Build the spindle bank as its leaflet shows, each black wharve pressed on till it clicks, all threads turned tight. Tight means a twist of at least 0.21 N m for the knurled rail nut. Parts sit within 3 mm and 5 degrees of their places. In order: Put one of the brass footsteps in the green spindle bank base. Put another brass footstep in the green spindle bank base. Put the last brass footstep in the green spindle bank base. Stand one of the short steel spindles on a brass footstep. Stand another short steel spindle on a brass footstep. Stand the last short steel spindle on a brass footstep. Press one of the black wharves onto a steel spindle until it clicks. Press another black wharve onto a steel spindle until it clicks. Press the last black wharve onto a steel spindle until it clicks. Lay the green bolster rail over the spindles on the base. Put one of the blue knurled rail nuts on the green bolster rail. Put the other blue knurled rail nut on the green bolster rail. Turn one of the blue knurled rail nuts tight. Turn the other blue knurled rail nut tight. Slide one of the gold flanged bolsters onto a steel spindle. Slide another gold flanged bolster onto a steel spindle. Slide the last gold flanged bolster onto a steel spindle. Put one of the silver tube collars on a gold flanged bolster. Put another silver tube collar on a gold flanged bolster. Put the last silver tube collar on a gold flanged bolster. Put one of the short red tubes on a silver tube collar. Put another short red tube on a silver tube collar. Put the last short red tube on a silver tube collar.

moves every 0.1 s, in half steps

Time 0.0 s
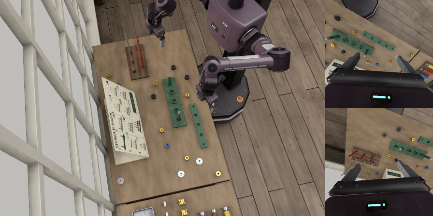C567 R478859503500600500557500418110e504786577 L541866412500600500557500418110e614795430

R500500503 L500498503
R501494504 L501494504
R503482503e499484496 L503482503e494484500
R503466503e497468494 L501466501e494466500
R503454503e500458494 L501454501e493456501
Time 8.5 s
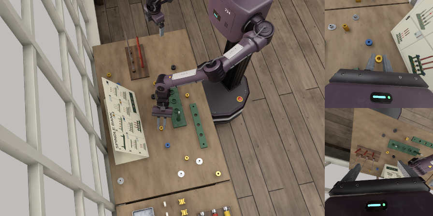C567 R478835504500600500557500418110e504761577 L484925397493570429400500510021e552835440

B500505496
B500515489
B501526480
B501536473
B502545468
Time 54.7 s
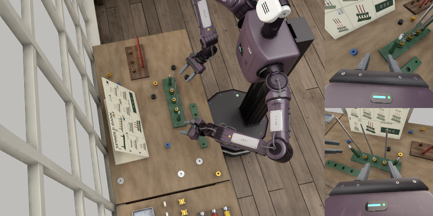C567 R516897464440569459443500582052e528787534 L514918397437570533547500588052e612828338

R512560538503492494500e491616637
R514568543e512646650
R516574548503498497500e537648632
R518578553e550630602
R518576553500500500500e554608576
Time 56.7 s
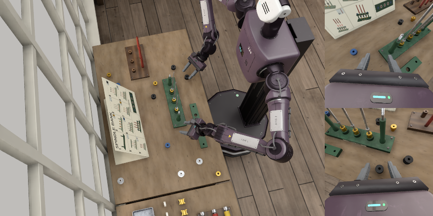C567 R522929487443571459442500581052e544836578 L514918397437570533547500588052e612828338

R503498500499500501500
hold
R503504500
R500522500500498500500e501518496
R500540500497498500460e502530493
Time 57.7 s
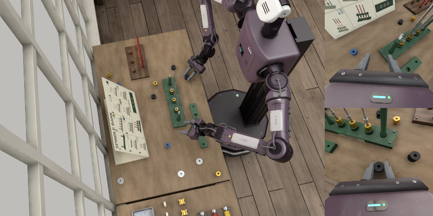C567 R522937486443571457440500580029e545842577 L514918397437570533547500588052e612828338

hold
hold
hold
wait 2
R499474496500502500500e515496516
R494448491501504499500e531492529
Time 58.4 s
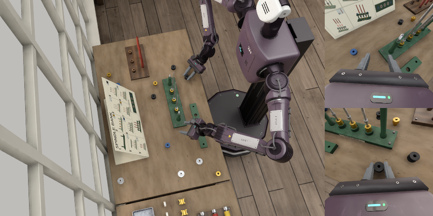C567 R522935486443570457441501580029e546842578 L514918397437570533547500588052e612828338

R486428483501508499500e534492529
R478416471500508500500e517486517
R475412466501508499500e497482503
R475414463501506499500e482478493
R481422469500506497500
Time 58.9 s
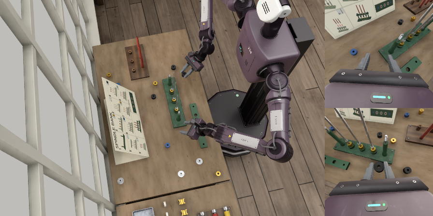C567 R516913478441571462446500584029e549838582 L514918397437570533547500588052e612828338

R488432476500506497500
R490436479501506499500e447486457
R492432477503506497500e425474431
R490430479503508497500e419456417
R489424480503510497500e426436410
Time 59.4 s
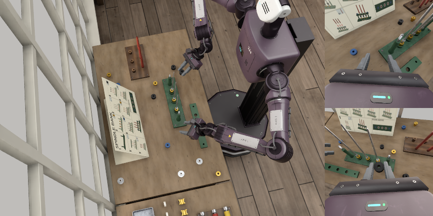C567 R512894471440572465451501587029e534831569 L514918397437570533547500588052e612828338

R489416477503514500500e435410399
R490416479501516501500e453392406
R495430483500512503500e480396430
R497450489500510503500e495418455
R497464494500506503500e502444470
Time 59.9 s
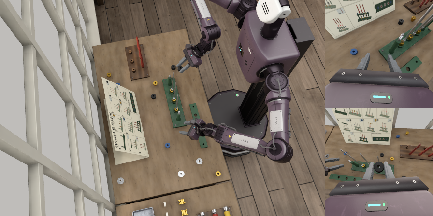C567 R509874465436571472461500592029e525806548 L515918396437570533547500588052e612828338

R499478499500504503500e502468487
R500488500e503480492
Re503486494
Re504484499
hold
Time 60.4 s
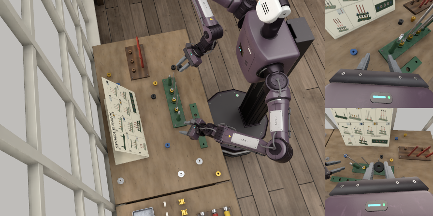C567 R508871464434571474463500593029e526799545 L514918397437570533547500588052e612828338

hold
R503498503
hold
hold
R490500496499500501500e503492503 L477496514499506499500
R476500490e503494509 L450492526499512499500
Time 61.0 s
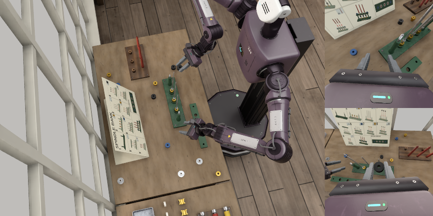C567 R508871464434570473462500593029e526798545 L513918397438570534548500588052e610829339

R466502488e500504508 L426482536499518499500
R468504490497500500500 L413470540500524500500
R479502493 L412460547500528500500
R493500498 L417460553500530500500
R503502500 L424468563500534500500
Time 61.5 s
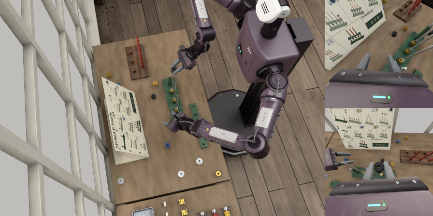C567 R500872461434570472462501593029e526799547 L490911409448571548567499574052e587828344

R504508501 L431480573499536501500
R503516503 L441498586499534501500
R500524503 L454518593500530500500e409508572
R500544500 L468534596499526499500
R500564500 L479544593497524500500
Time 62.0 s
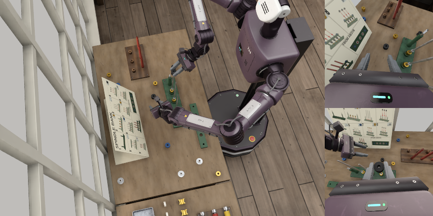C567 R500879461434570472462501593029e524803545 L474913432465571561586499551052e563829362

R499576499 L490556590499522501500
R499580499e490546496 L495558586499520501500
R499582499e492542494 L496548571500516500500
R497580497e494540494 L497536551501514501500
R497580497e494536491 L497522534501510501500
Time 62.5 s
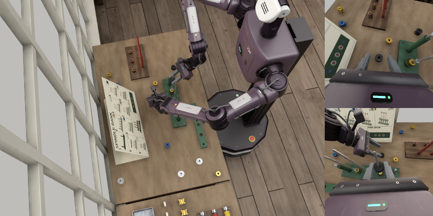C567 R499902460434570472463501593029e521815543 L472927453476571566594500534052e551838380

R499580499 L498514521500506500500
R500572497 L498506510
R501560499 L501502504
R501540499
R503522500
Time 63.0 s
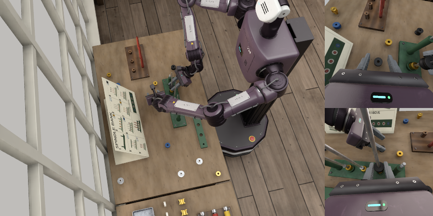C567 R498920460434570472462501593029e520822539 L471929456478571567595499531052e550840385

R503510500
R504506499
R504508499
R503512500
R503518500
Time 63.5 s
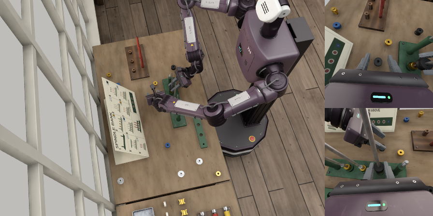C567 R498922460433569472462501593029e520823538 L471929456478571567595500531052e550840385

R503524500e500516497
R503528503 L500502500500502500500
R504530501
hold
hold
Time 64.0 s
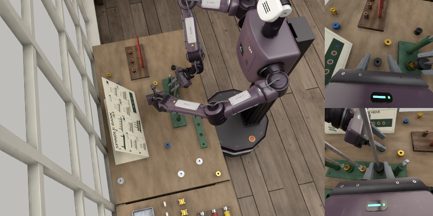C567 R497922460431567472463501593029e520824538 L471929456479571567595500531052e550840386

hold
hold
L499498496
L499500493
hold
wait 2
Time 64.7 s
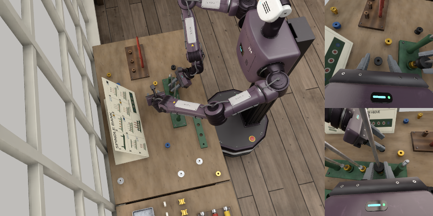C567 R497922460432567472463501593029e520824538 L471929456479571567595500531052e550840386

R506514503 L500522497501498501500
R506500503 L499542496501498501460
R504492501 L501540499501500501460
R504486501 L504520501501500501460
R504484501500500500500 L506508500
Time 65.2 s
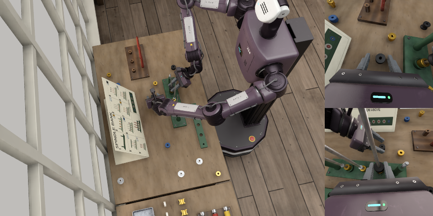C567 R497921460434570472462501593029e520824540 L470937455478570568595500531050e550845388

R506490500 L506500500499500501460
L504498499499500501465
hold
hold
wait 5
L504498501
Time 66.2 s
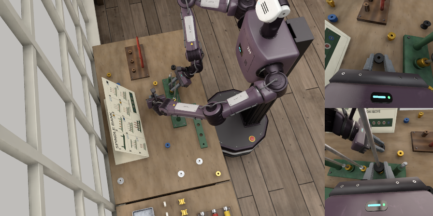C567 R498920460434570472462501593029e520824540 L471937455477570567595500531029e550845388

L506498503
hold
hold
hold
R503504500501500499500 L503470497500496500500
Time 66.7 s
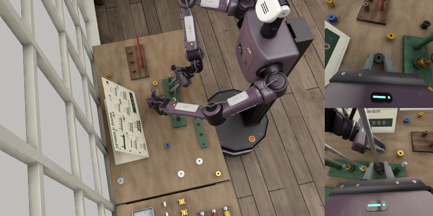C567 R498920460434570472462501593029e520824540 L471937455477571567595500532029e550845388

R503508500 L501440496500492500500
R503508500 L499414484500486500500
R504504501503500500520 L499400479501480499500
L498394472503476500500
R504500501 L502396470501474501500
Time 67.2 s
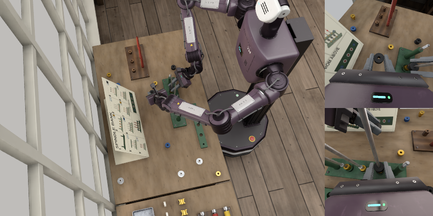C567 R498922460434570473462500593029e520825539 L470915451467570563589500546029e555833373

L506396469501472501500
L509396469501472501500
L515398469500468500500
L522402471501466499500
L530408474500464500500
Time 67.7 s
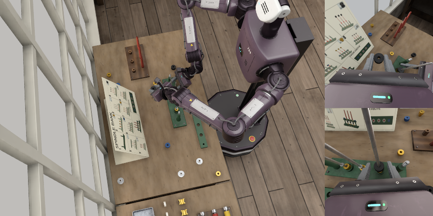C567 R498922460434571473462500593049e520825539 L474884441448569550569500572029e565821359

R506498503 L540418475500464500500
R527494510 L550428479500464500500e533462476
R546490525 L558440482500464500500e524466485
R543496556499502499500 L568456487499464499500
R527506585500504497504e519474562 L575468488499464496500
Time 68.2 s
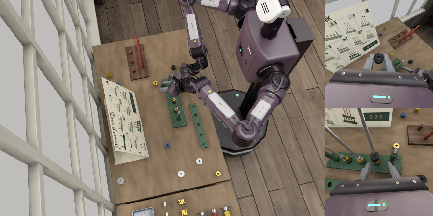C567 R506922468435571474463500593049e521823544 L489868435434570529541500591029e574812352

R504512602503506494500e536484591 L582482490499462496500
R487514607503506492500e548492610 L588496490499462496500
R483518606502498493500e565498615 L589508488499464496500
R486522597501492499500e583518614 L586516486497464497500e470460532
R489520580499490504500e582532596 L568520487499470499500e467450543
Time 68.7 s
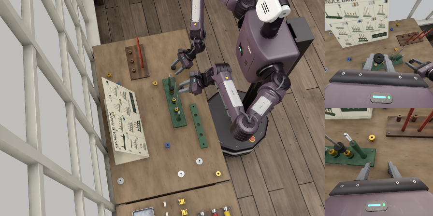C567 R503927496438575475463500593053e537822573 L512868432430571506508500600029e572804356

R491516562498492507500e567526566 L545518489500476500500e471450545
R492510541498494507500e545518537 L526514492500484500500e478464538
R495504524500496506500e527510522 L513508493500490500500e485476528
R498502510500498503500e517508512 L509506494500494500500e491480520
R500500503 Le497482514
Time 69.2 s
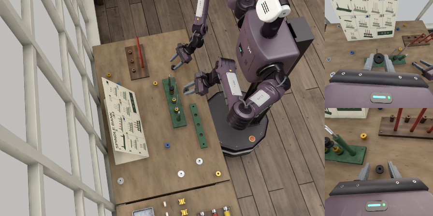C567 R501929504436571471459500591053e549827584 L516871430429571497496500600029e567794364

R503500503499500501500 L506500500
Le501488507
hold
hold
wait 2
R503496497
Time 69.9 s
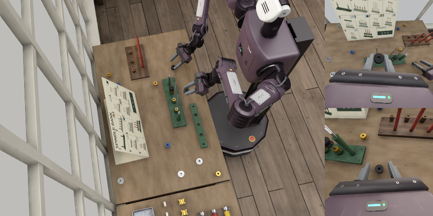C567 R501929505436571471459500591053e550828584 L517871430429571497496500600029e568792365

hold
R503498497
hold
hold
R501498499
R501510499 L496498496e506488506
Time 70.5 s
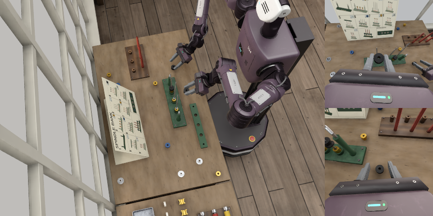C567 R501929504436571471459500591053e550828584 L517871430429571497496500600029e568792365

R501532499501500501500e486524486 L482500493499498501500e507480507
R501542499501500501460e486534486 L469500491e506488503
R501534499500500500460e492528489 L465502490e506504492
R501518499500500500460 L468502490
L476502490
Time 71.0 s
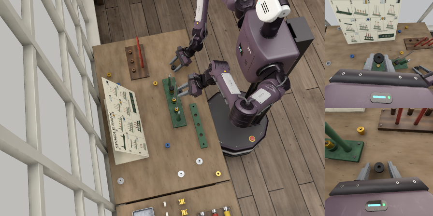C567 R500937504436571471459500591044e547834581 L508872428429570496495501600029e569791365

L485500493
R504498499500500500463 L493500496
L499502499
R503498500 L503506500
L503512500
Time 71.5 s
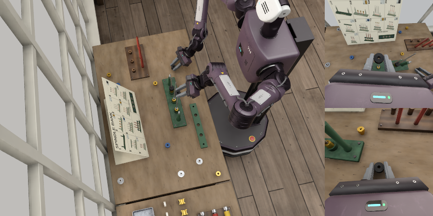C567 R501937504436571471459500591028e547834581 L506873428429570496495501600029e569792364

L503518500
L503534500
L501554501
L503572503e473536510
L501578504e472540511
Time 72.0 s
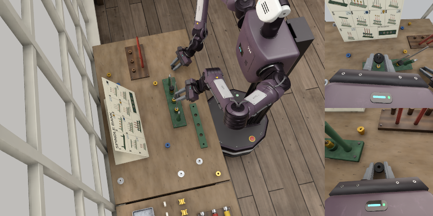C567 R501937504436571471459500591028e547833581 L505888428429570496495501600029e564798366

L503580506e474548508
L504582504e476550510
L503582503e477546514
L501580504e480546514
L503576503e490558501
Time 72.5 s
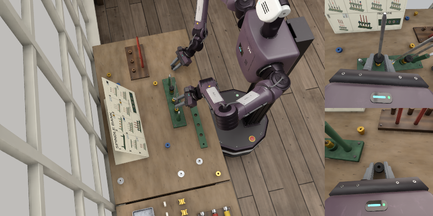C567 R501937504436571471459500591028e547833581 L505908430429570496495501600029e557812370

L503568503e496556499
L503550500e500542497
L503530500e502530493
L504516499e504516496
L503506500
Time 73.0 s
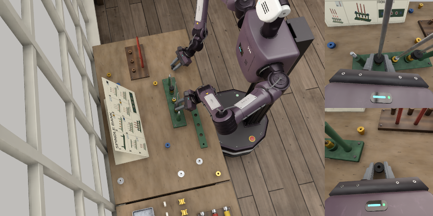C567 R501937504436571471459500591028e547833581 L505921430429570496495501600029e557822368

L503506500
L503512500
L501514499
L504522499e497514500
L504526499e503522497
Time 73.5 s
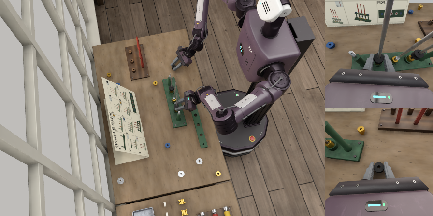C567 R501937504436571471459500591028e547833581 L505922430427569496495501600029e556823369

L504528499e503522497
R499500499 L506530497e501518499
Le500514500
hold
hold
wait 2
